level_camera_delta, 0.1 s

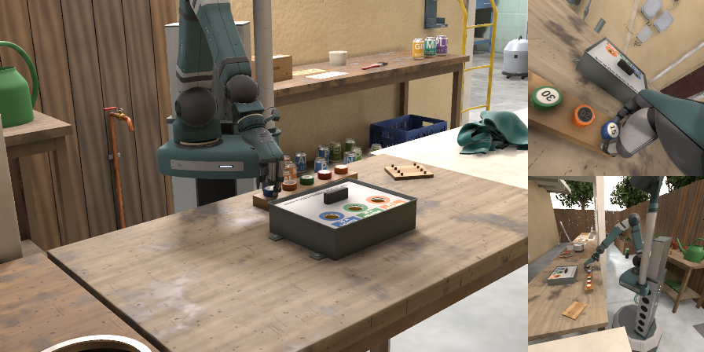R -1 469 1381, -2 100 -1, 44 0 -90, 21, tips 15 21 125, 15 70 125, 6 44 74. Base. Camera 511, -1 30 95, 100 3 0

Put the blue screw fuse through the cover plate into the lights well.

R500500500500500500499t500499500i500496500m500500500 B500500500
